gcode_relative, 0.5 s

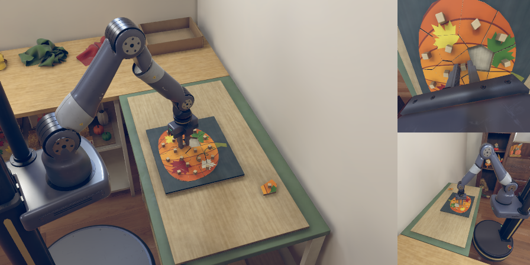R 495 -7 843, 0 0 -100, 100 10 0, 20. Base. Camera -31 -985 1915, 38 63 -67, 85 -52 0

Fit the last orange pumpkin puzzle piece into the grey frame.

G91 G1 X0.3 Y-0.9 Z14.6 A-0.1 B0.0 C-0.5 S26.9
